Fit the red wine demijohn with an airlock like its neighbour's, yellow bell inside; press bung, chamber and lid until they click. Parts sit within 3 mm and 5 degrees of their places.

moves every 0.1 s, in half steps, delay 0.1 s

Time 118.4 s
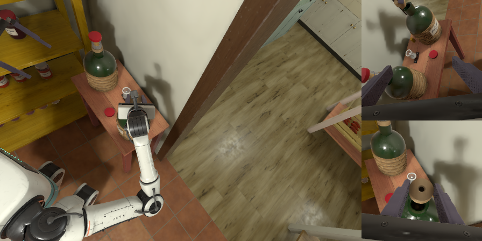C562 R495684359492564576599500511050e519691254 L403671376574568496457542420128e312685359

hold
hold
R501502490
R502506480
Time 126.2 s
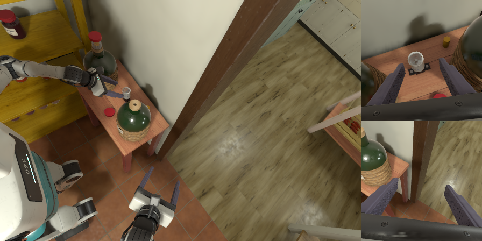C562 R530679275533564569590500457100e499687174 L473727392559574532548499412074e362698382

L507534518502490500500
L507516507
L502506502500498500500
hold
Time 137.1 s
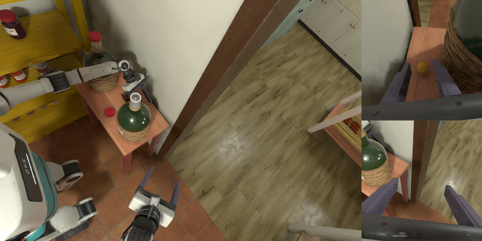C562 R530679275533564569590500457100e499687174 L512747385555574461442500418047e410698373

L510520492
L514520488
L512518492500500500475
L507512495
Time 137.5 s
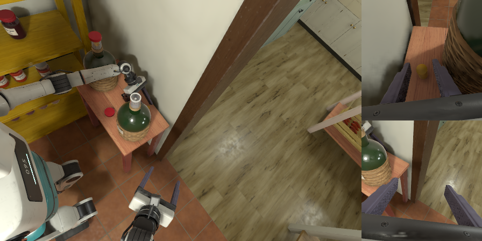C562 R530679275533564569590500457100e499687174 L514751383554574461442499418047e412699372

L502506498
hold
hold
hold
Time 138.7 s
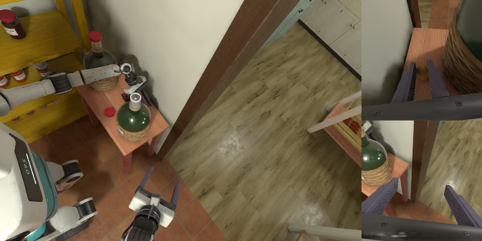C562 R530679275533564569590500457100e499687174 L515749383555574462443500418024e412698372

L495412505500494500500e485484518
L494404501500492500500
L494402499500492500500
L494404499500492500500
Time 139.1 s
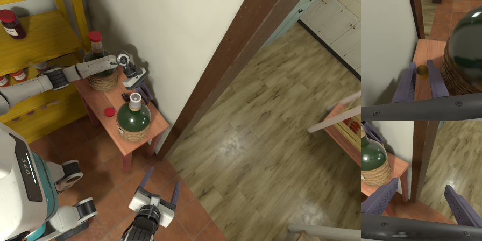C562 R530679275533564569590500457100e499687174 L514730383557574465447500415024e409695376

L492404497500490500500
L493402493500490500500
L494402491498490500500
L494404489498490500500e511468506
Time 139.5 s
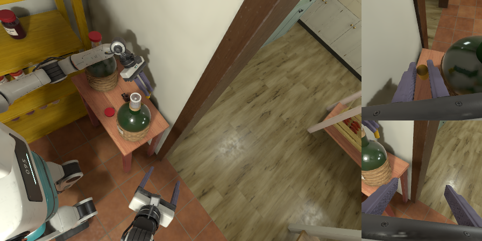C562 R530679275533564569590500457100e499687174 L512708382559575469454501411024e408688380

L493406484500490500500
L492406478500490500500
L490408476500490500500
L489410472500490500500
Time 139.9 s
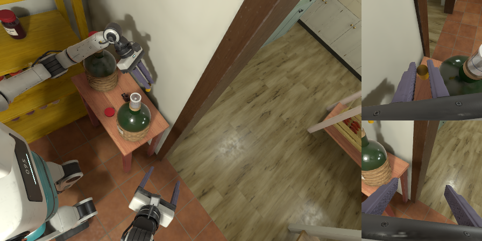C562 R530679275533564569590500457100e499687174 L511686379562574474461500408024e410680381

L487412461500490500500
L484418452498490500500
L478432443498492500500e517472495
L470448438500494500500e506480499
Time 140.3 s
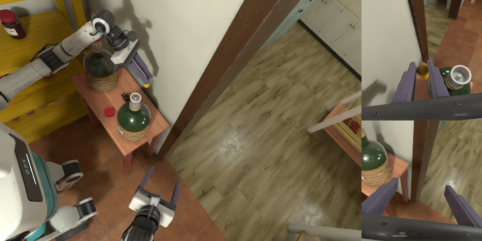C562 R530679275533564569590500457100e499687174 L507667371564574479469500405024e413671382

L467474437500494500500e488486508
L466496441e484498509
L474508455e491506504
L483512473500498502500e484506507
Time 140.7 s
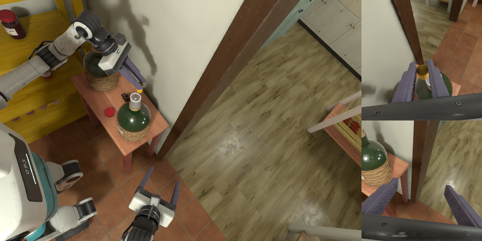C562 R530679275533564569590500457100e499687174 L500660357565574483474501404024e412669383

L490510486e489498506
hold
L500500500498502500500
hold
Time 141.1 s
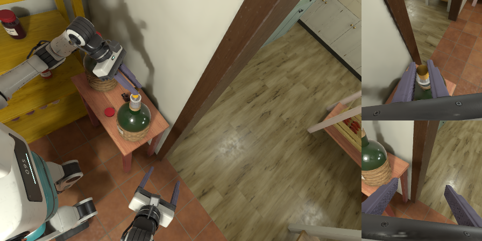C562 R530679275533564569590500457100e499687174 L498662353565575483475500403024e410669384

L500502500
L502514500
L502528502
L502538502
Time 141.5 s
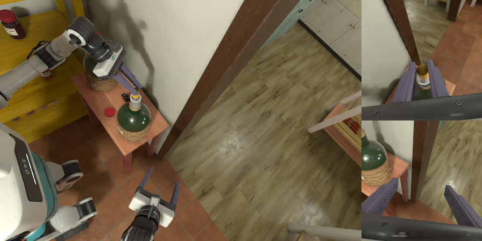C562 R530679275533564569590500457100e499687174 L498663353565574482474500403024e410670384

L500540500
L500536498
L500530500500500500532
L500518500
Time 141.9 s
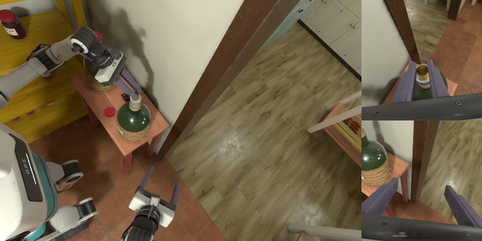C562 R530679275533564569590500457100e499687174 L498671353565574482474500403024e406675384

L500508500
hold
hold
hold
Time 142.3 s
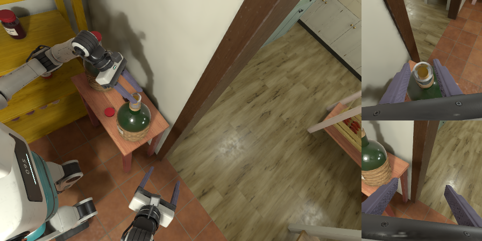C562 R530679275533564569590500457100e499687174 L498674353565574482474500403056e405677384

hold
hold
L498486500500500500528
L494476501
L477484504500498500500
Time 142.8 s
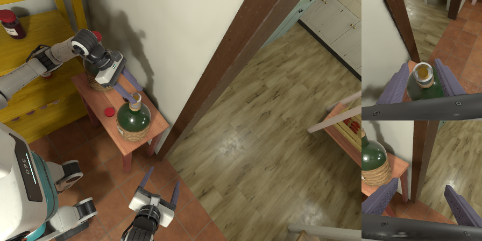C562 R530679275533564569590500457100e499687174 L498672353565574482474500403056e406676384

L458502509500496500500
L443528514500494500500
L434554517500492500500
L436572517500492500500
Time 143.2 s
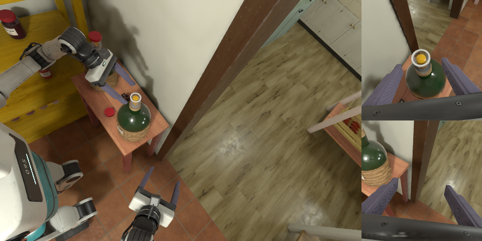C562 R530679275533564569590500457100e499687174 L488675355566574485478500402084e398678387

L442582518500492502500
L450588519500490502500
L456592521500488500500e400526490
L462596522500488500500e405518485
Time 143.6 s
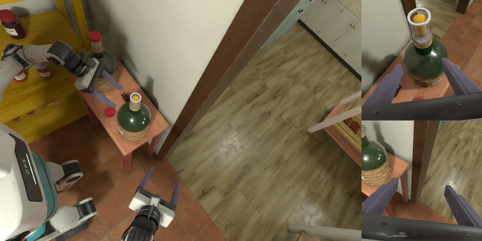C562 R530679275533564569590500457100e499687174 L475693360566574490485500401084e376685389

L468598521500488502500e411502486
L472600521500486502500e419492486
L472600521500486500500e430488483
L472598521500488500500e440484485
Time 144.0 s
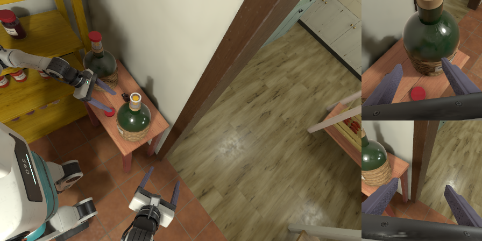C562 R530679275533564569590500457100e499687174 L468715364567574497496500400084e355687385

L472600521500490502500
L469600523500490502500
L468596523500490500500
L470588521500490500500
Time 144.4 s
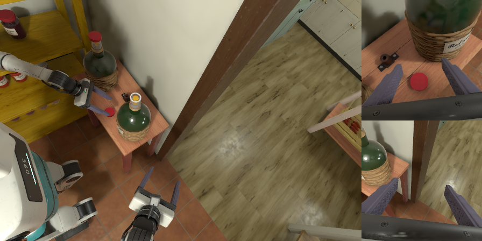C562 R530679275533564569590500457100e499687174 L462737369567574502504500400084e344684382

L474580520500492500500
L486560512
L497538508500498502500
L501518504502498502500
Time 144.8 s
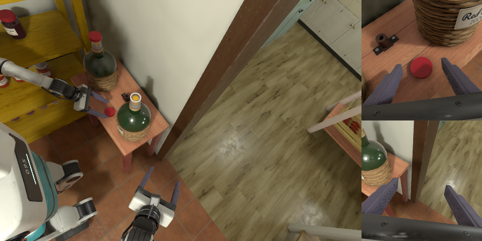C562 R530679275533564569590500457100e499687174 L457752372567574505508499400084e339686379

L500506500
hold
L500500500
L502502500
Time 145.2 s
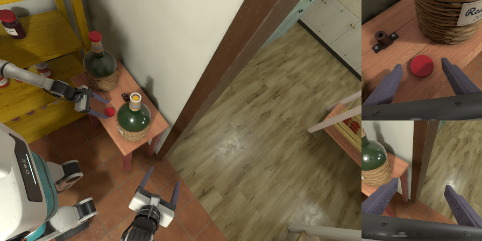C562 R530679275533564569590500457100e499687174 L458754373567574506509500400084e340689378

L508512501
L516524503
L520526502
L518524501500500500460
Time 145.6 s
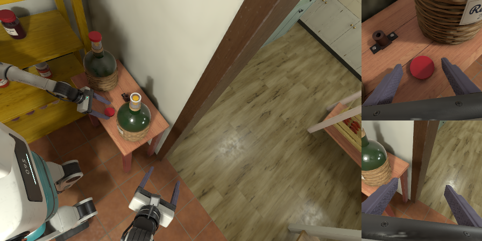C562 R530679275533564569590500457100e499687174 L460758373566575506509500400084e341693377

L510516502500500500460
L504506501500500500460
L500502500500500500460
L500500500500500500460
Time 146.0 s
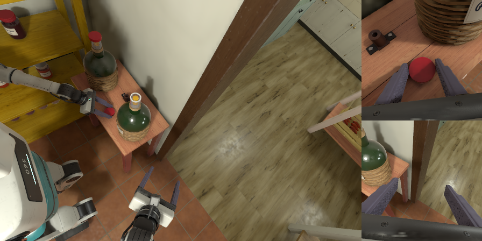C562 R530679275533564569590500457100e499687174 L462761373566575506508500400055e343698376

L500500500500500500490
L500500500500500500490
L500500500500500500490
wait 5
L500484500
L500462500
L505440497500502500500
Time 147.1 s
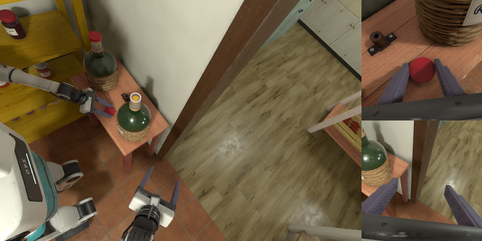C562 R530679275533564569590500457100e499687174 L462758373566575506508500400054e343697376

L511422496500506500500
L513408494500508500500
L515400495498508500500
L516400493498508500500
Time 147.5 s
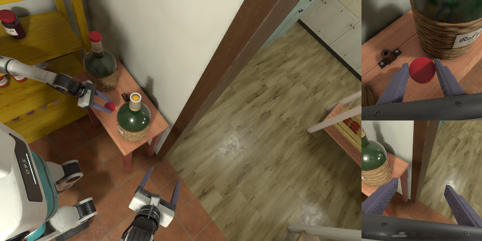C562 R530679275533564569590500457100e499687174 L464740372567575503504500400054e344689380

L518400493500510500500
L518400493500510500500
L520400491500510500500
L520402491500512498500
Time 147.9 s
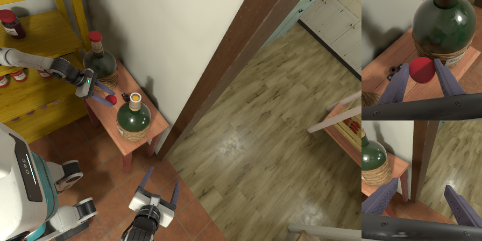C562 R530679275533564569590500457100e499687174 L468717371566575498497500400054e350685384

L520402491500512498500
L522402492500512500500
L524402490500510500500
L528402489500510500500
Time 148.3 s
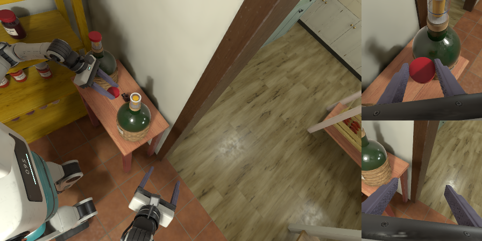C562 R530679275533564569590500457100e499687174 L472695369566575492488500401054e363685388

L531402487500510500500
L535406484500510498500
L543416477500510498500
L552436471500508498500
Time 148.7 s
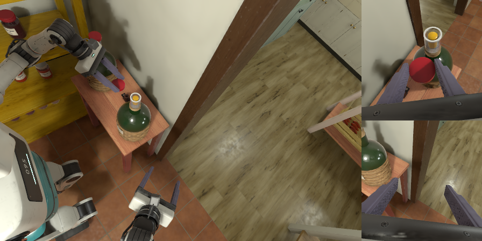C562 R530679275533564569590500457100e499687174 L478676366565575487481500402054e383679390

L557460465500506498500
L560488462500504498500
L558508460500504500500
L547514466
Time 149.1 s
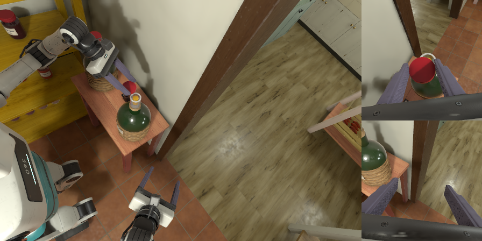C562 R530679275533564569590500457100e499687174 L492668357564575484475500403054e401673387

L531512477498502498500
L514506490
hold
L500500500
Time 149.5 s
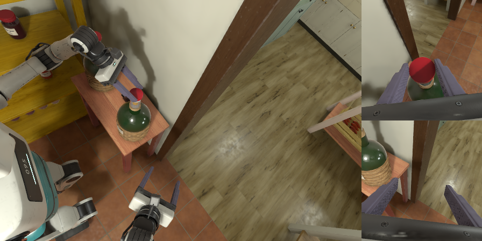C562 R530679275533564569590500457100e499687174 L498670353565574482474500403054e406674385

hold
L498502500
L498510500
L498518500
L498522500
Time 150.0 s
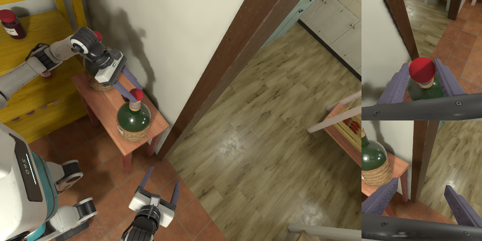C562 R530679275533564569590500457100e499687174 L498671353565574482474500403054e406675385

L500522500
L500524500501500504500
L500524500
L500524500501500506500
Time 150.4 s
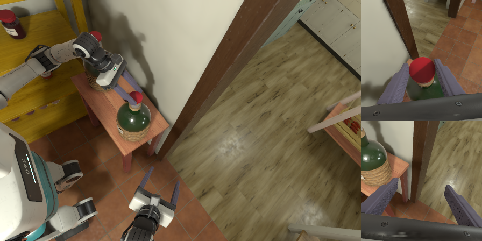C562 R530679275533564569590500457100e499687174 L498676353564575483474500403054e404677385

L498534500500500510500
L498544500500500512500
L498552500500500514500
L498554500
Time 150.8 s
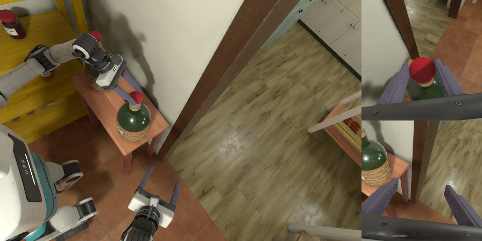C562 R530679275533564569590500457100e499687174 L498676353564575483474500403054e404677385

hold
hold
L498540500500500510500
L500526500499500508500
L500512500499500504500
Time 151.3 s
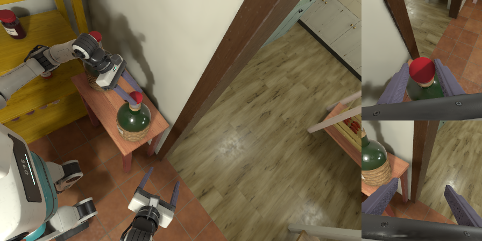C562 R530679275533564569590500457100e499687174 L498676353565574483475500403054e404678385

L500500500500500500500
L500498500
L500496500
hold
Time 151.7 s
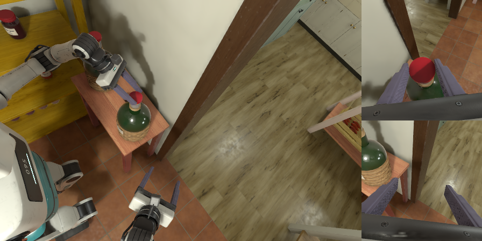C562 R530679275533564569590500457100e499687174 L498676353564575483474500403054e404677385

L500498500500500500511
hold
hold
hold
L498500500500502500535
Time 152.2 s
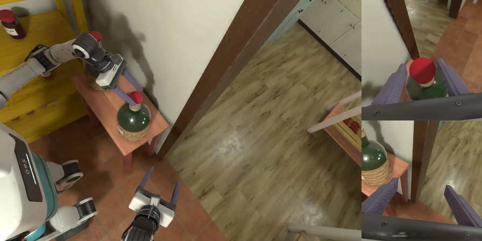C562 R530679275533564569590500457100e499687174 L498676353564575483475500403065e404677385

L494490501
L485478503
L474464508
L464456510
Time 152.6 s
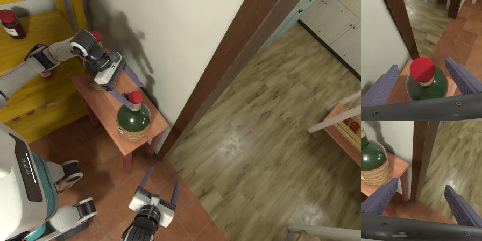C562 R530679275533564569590500457100e499687174 L496673353564574483474500404100e403676386

L457454511
L455456510
L464466510
L476478508e476478510
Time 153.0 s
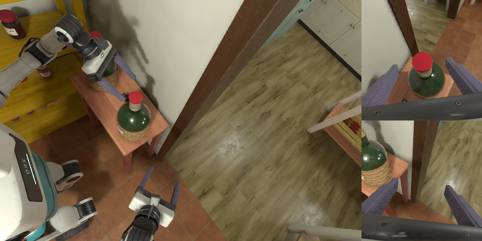C562 R530679275533564569590500457100e499687174 L489664355565574483474500403100e400671388

L489490502e482480507
hold
hold
hold
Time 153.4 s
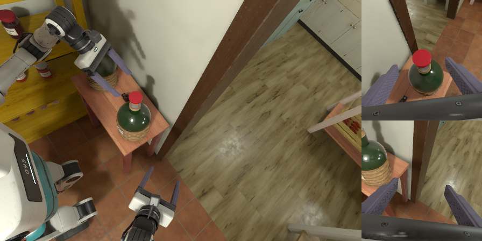C562 R530679275533564569590500457100e499687174 L484660356564574483474500404100e397667389

hold
hold
L500500500
hold
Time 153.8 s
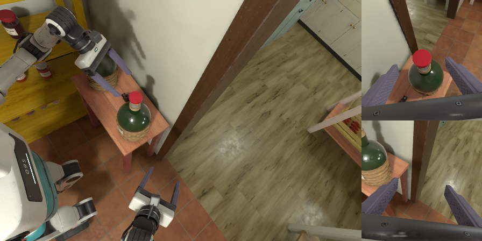C562 R530679275533564569590500457100e499687174 L484660357564575483474500404100e397667389

hold
hold
hold
hold
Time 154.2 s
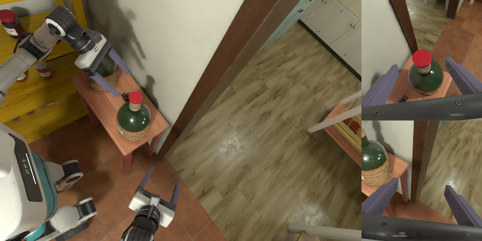C562 R530679275533564569590500457100e499687174 L484660357564575483474500404100e397667389

done
